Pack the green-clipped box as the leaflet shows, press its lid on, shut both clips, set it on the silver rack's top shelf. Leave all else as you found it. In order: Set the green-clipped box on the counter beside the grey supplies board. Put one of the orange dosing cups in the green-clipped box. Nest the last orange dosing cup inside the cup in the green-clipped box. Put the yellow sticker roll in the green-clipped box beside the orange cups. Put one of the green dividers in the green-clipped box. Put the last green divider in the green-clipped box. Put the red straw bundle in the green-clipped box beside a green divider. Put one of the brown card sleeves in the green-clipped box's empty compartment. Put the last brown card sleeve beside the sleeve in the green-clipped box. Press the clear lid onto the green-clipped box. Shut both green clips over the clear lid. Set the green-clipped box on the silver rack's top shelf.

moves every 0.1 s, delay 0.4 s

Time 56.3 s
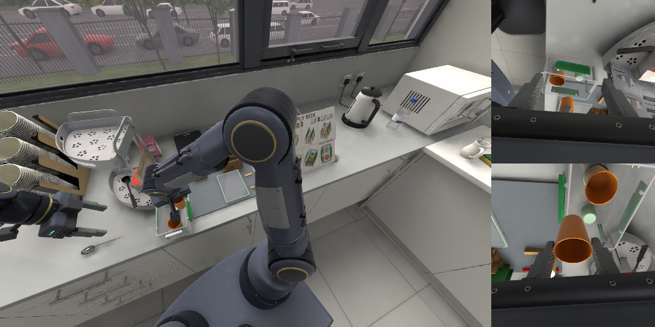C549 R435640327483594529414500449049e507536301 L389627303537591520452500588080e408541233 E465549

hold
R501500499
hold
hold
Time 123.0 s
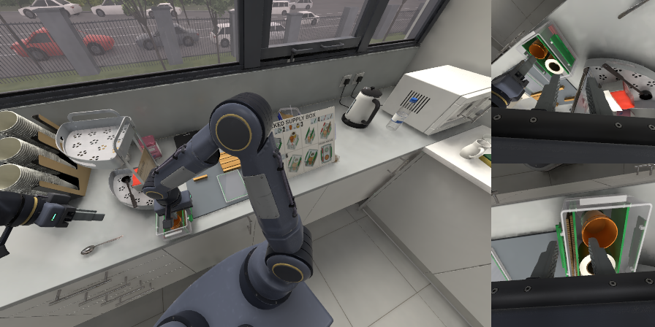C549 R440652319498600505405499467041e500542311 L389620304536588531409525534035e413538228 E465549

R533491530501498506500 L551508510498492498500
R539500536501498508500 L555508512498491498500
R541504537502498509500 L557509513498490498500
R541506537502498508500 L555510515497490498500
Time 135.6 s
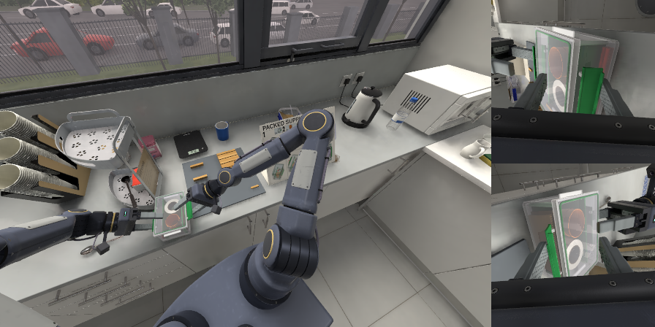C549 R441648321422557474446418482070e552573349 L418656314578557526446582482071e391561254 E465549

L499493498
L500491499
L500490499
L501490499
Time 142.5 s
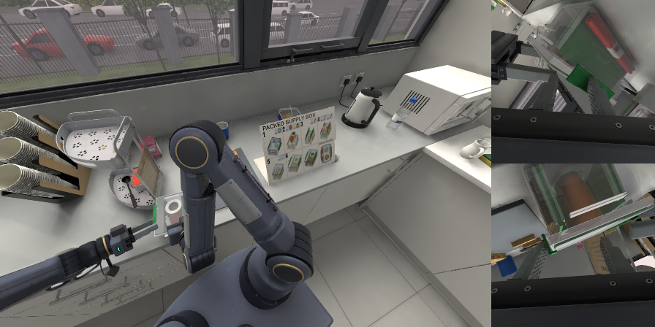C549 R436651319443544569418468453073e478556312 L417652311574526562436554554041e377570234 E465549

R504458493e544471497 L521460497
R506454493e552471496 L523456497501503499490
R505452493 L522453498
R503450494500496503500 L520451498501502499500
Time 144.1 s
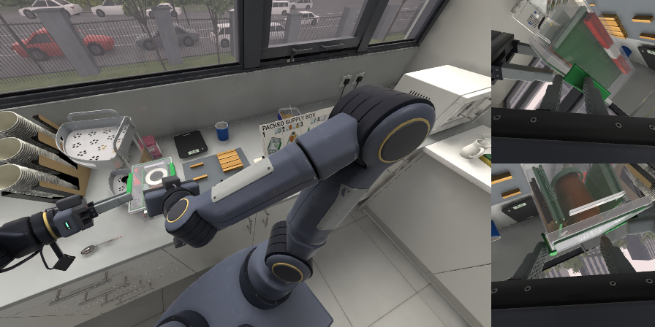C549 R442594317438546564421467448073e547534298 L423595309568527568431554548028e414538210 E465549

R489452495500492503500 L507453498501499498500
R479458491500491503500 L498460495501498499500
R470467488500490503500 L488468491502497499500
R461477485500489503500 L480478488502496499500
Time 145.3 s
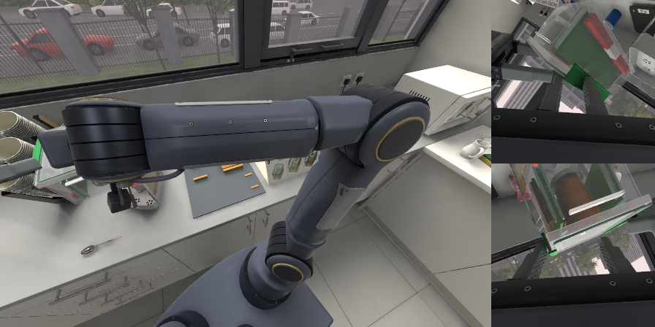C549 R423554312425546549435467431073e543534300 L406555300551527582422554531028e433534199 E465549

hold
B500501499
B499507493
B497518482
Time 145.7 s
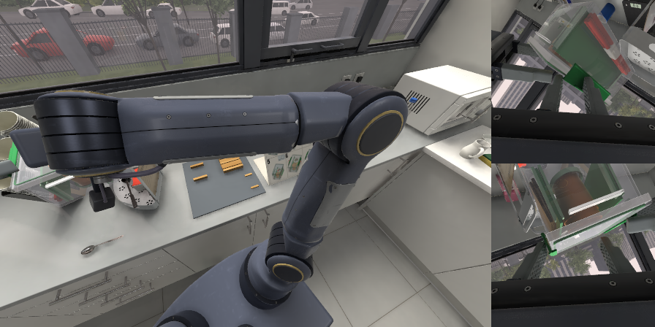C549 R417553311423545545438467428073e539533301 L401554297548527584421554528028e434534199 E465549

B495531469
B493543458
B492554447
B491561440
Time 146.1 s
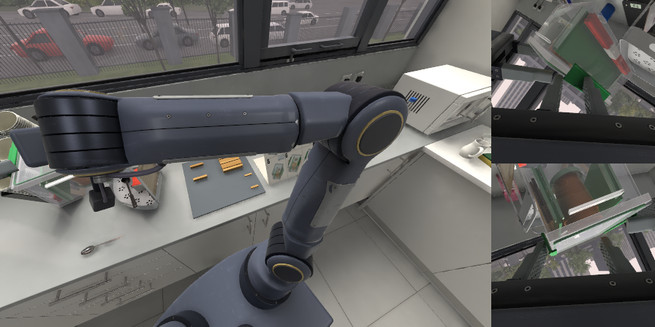C549 R417553311423545545439467428073e538533301 L401554297548527584421554528028e433534198 E465549

B491565436
B491567434
B491565435
B492561439
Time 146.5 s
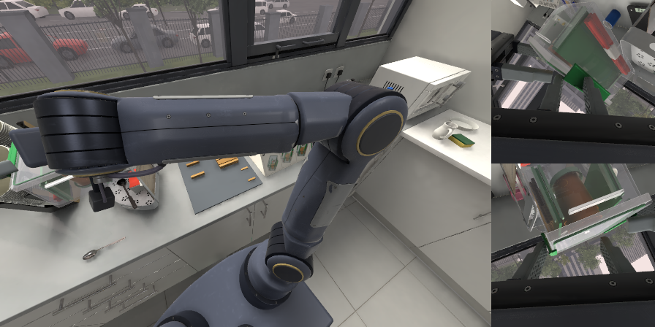C549 R417552311423545545439467428073e538533301 L401554297547527584421554528028e433534198 E465549

R495498494 B493553447
B494544457
B495532469
L513498506501504499504 B496519481
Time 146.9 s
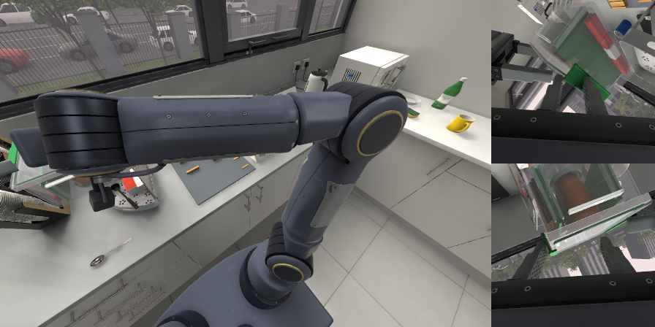C548 R417552311423545545439467428073e538533301 L401554297548527584421554528028e434534199 E465549

hold
hold
hold
hold
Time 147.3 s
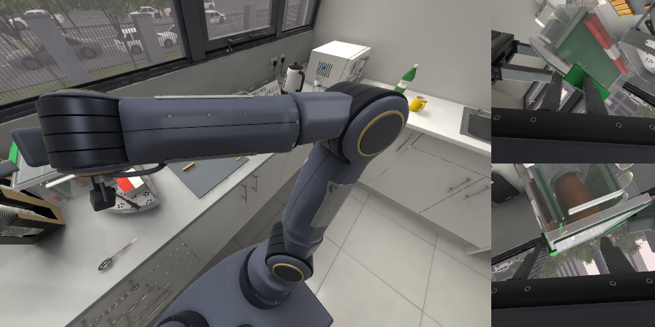C548 R418553311423545545439467428073e540533301 L401554298548527584421554528028e434534199 E465549

hold
hold
hold
L511498503
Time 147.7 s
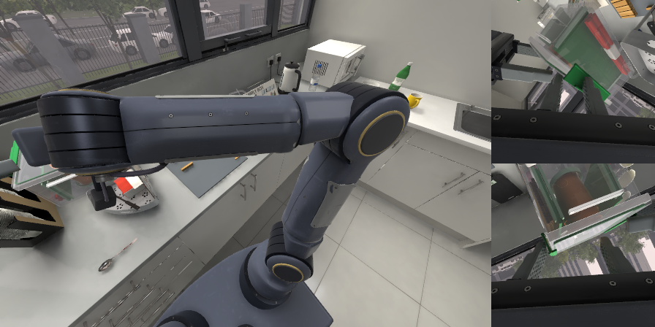C549 R417552311423545545439467429073e538533301 L401554297548527584421554528028e433534198 E465549

hold
hold
hold
hold
R490499499 L505500509
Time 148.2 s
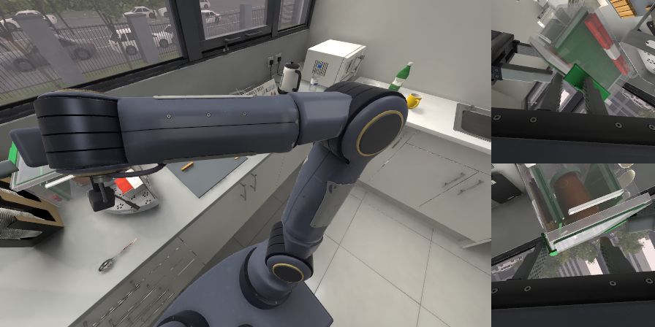C549 R417553311423545545439467428073e538533301 L401554297548527584421554528028e434534199 E465549

R483501506 L498501516
R474503516 L489503525501503499500
R468504522 L483505531
R464505526 L479505535
R463505527 L478505537
R462505529 L477505538
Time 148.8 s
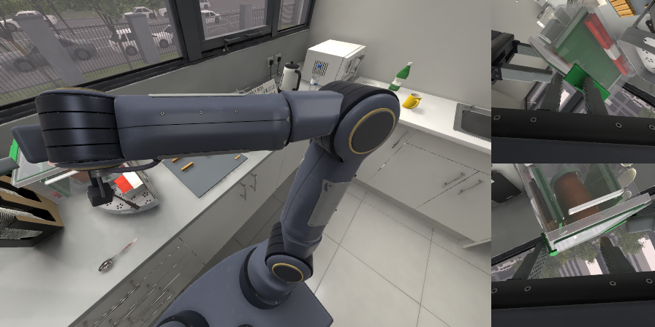C548 R413554315423545545439467428073e535533303 L396555302548527584421554528028e428534202 E465549

R463505528 L478506538
R463505528500496503500 L478505537502503499500
R462505528 L477505538
R462505528 L477505538
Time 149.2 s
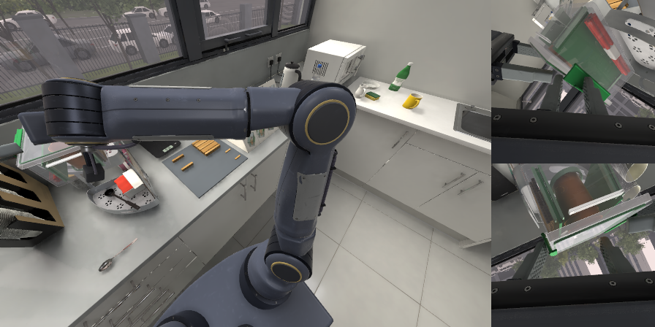C549 R401556327423545545439467428073e526535307 L385558313548527584421554527028e416537208 E465549

R464505527 L478505537
R469504522 L483504532
R475502516 L489503526502502499500
R481500509 L496501519
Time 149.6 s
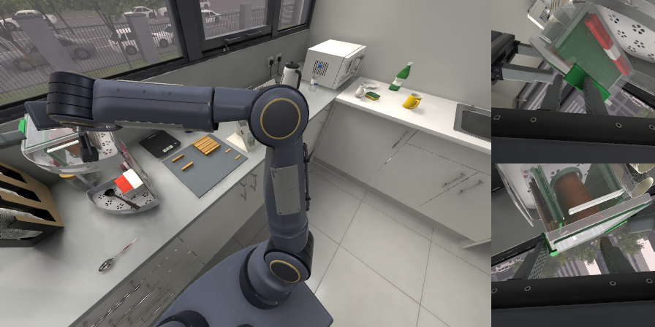C549 R388559341422545544439467428073e514539313 L372561327547527584421554527028e402543220 E465549

R487499503 L501499514
R492499498 L506498509
hold
hold
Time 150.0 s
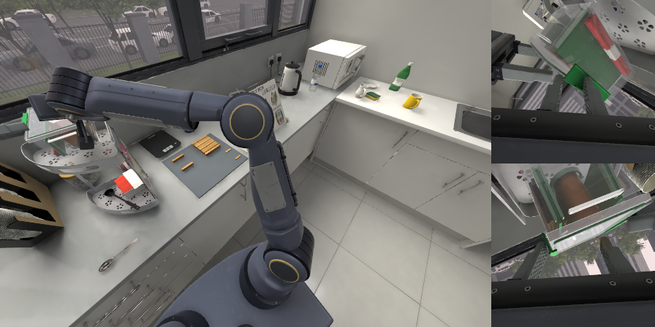C549 R378562351422545544440467428073e502545319 L362564337547526584421554527028e392552232 E465549

R496497493
hold
hold
R497504491499497502500 L511504502
R497510490 L511510501500504499500
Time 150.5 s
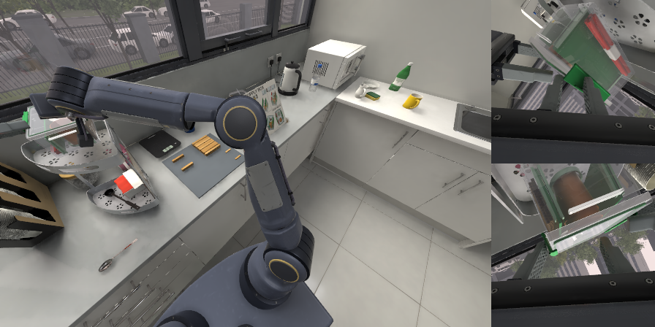C549 R376562353422545544440466428073e499547320 L360564339547526584421554527028e390555236 E465549

R497514490499497501500e499500499 L511514502
R496515492498497501500 L510515503500503498500
R496515493 L510515504500503498500
R495514494498497502500 L510514505500503498500
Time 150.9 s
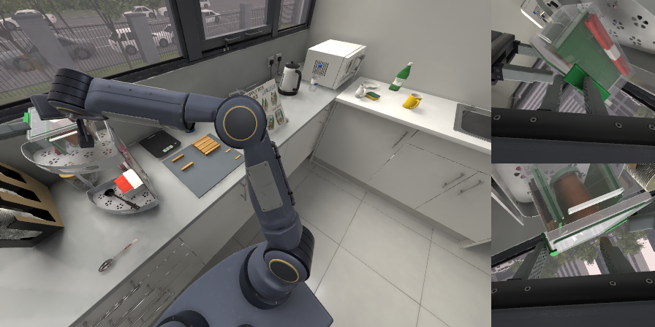C549 R376564353422545544440466428073e499547320 L360566339547526584421554527028e390555235 E465549

R496511494498498501500 L510511505
R496508494 L510508504500503498500
R496506493 L510506504
R496505493499497502500 L510505504
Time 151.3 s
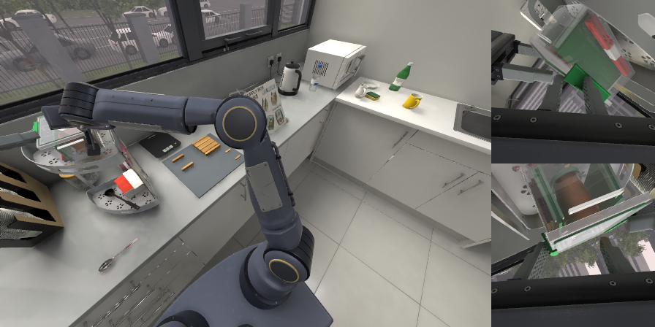C549 R376571353423547543439466428073e500547320 L360572339547528584421556526028e389555235 E465549

R496502493 L510502504
hold
hold
R497498494 L509498503501503499513
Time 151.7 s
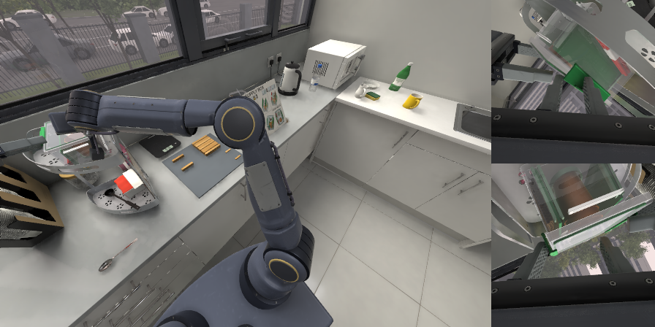C549 R376575353424548543438466429073e499547320 L360577339548528583422557526028e388556235 E465549

R498498495 L508498502
R499498496 L508497502
R500498497 L507496502
R501498498 L506495501
R502497499 L505494500
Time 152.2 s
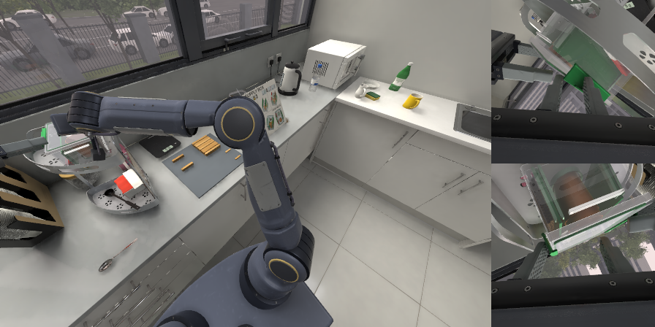C549 R376576353423548543439466429072e499547321 L360577339548528583422558525028e388557235 E465549

R504496501 L501494497
R507493502500499500510 L498493494
R512485497 L500485488
R517477490 L507477482
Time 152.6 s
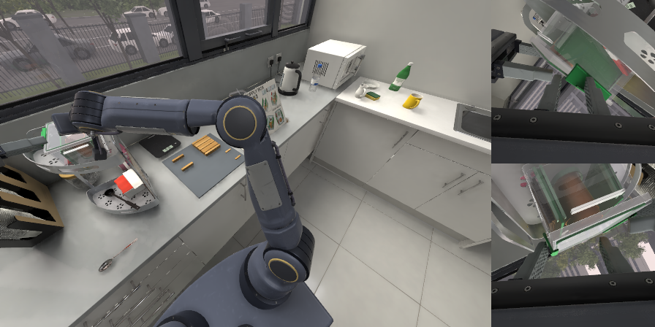C549 R376576353422548541440465428070e500547321 L360576339549528583423558527039e388557235 E465549

R525473478500500501495 L517474471
R532474469 L525476461
R538480462500500500500 L530482455
R540487458 L532487453
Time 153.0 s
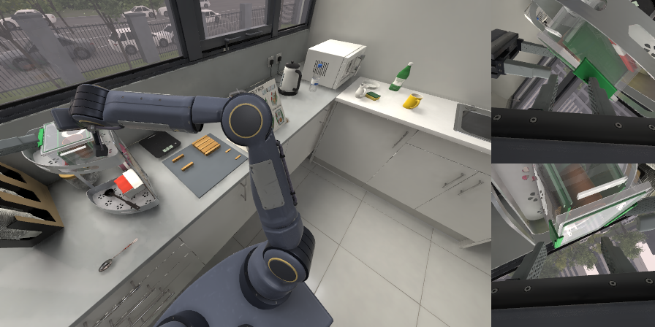C549 R379571352422547540441464428080e503547321 L360572336550527582423558528041e388557234 E465549

R540491457 L533490452
R538492459 L532491453
R535492463 L529492458
R531492467 L525493464
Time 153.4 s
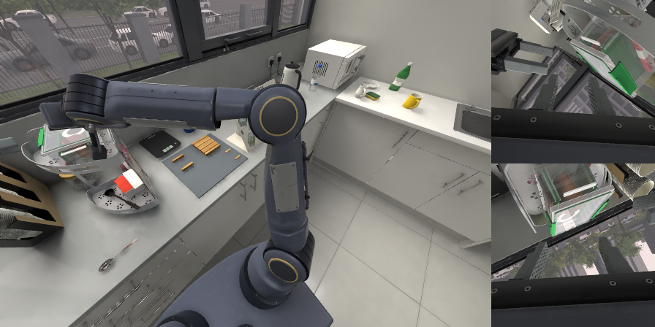C549 R391562340421547540441464428070e514540316 L369564320550527583423558528041e397547222 E465549

R524494475 L520494472
R516497484 L513496482
R507499492 L507498491
hold
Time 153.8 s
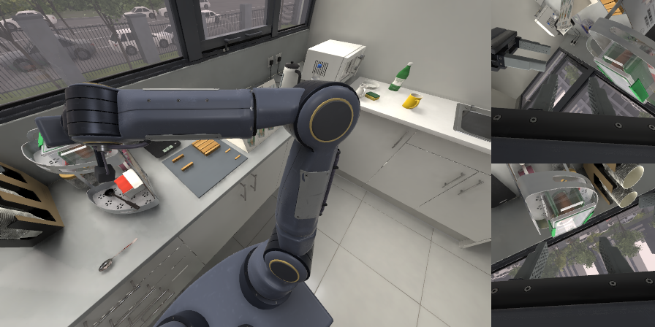C549 R406559324421547540441464428070e528535309 L381561302550527583423558528041e413538209 E465549

hold
hold
hold
hold
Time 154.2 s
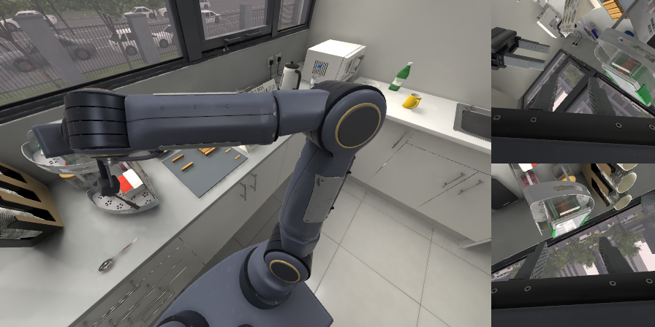C549 R411558318422547540441464428070e535534305 L385559296550527582423558528041e421536205 E465549

R503499499
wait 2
R502499500
L502499499
hold
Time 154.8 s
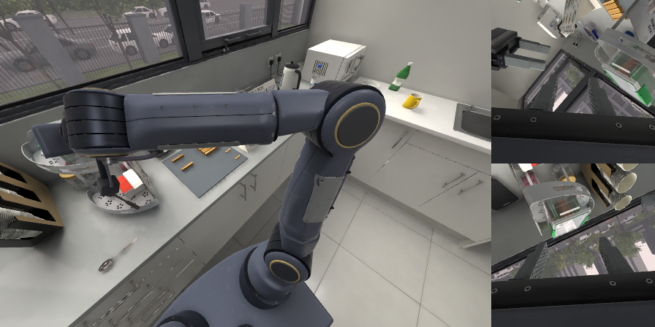C549 R411558318422547540441464428070e535534305 L385559296550527582423558528041e421536205 E465549

hold
L502499500
hold
hold
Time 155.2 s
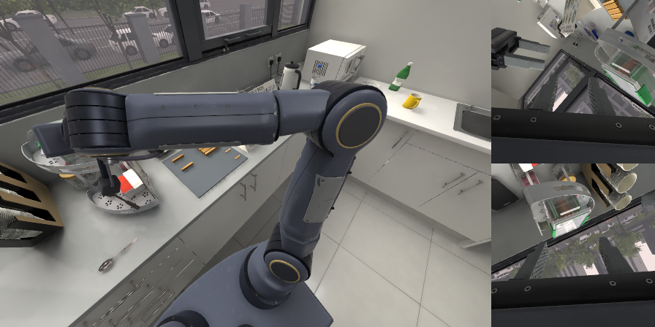C549 R411558318422547540441464428070e535534305 L385559296550527582423558528041e421536205 E465549

hold
hold
hold
hold
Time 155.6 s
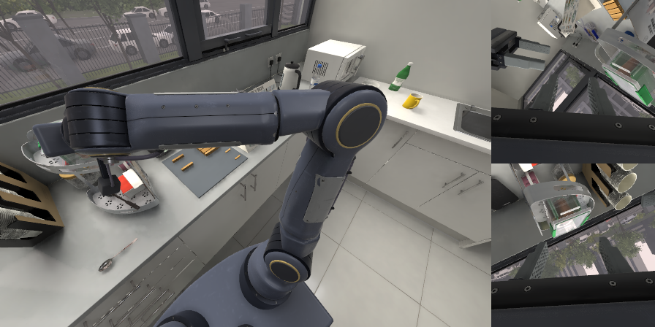C549 R411558318422547540441464428070e535534305 L385559296550527582423558528041e421536205 E465549

done
